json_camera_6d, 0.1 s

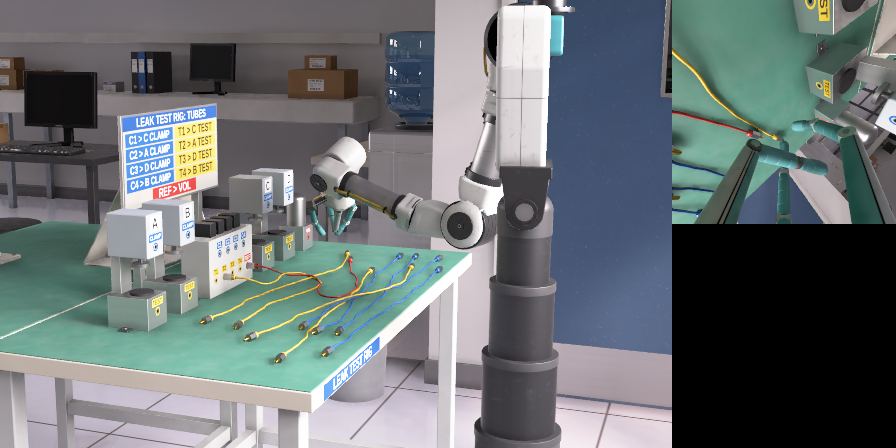R -14 28 2525, -12 61 78, -12 -79 60, 49, tips 0 53 154, 17 10 199, -17 10 199. Base. Camera 562, 0 -98 -18
{"arm": {"position": [-0.014, 0.028, 2.525], "rotation": [-0.986, 0.025, -0.165, -0.121, -0.790, 0.601], "gripper": 0.049, "thumb": [0.000, 0.053, 0.154], "index": [0.017, 0.010, 0.199], "middle": [-0.017, 0.010, 0.199]}, "base": [0.000, 0.000, 0.000]}

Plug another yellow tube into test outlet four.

{"arm": {"position": [0.019, 0.025, 2.580], "rotation": [-1.000, -0.005, 0.006, 0.008, -0.796, 0.605], "gripper": 0.049, "thumb": [0.000, 0.053, 0.154], "index": [0.018, 0.010, 0.199], "middle": [-0.017, 0.010, 0.199]}, "base": [0.000, 0.000, 0.000]}
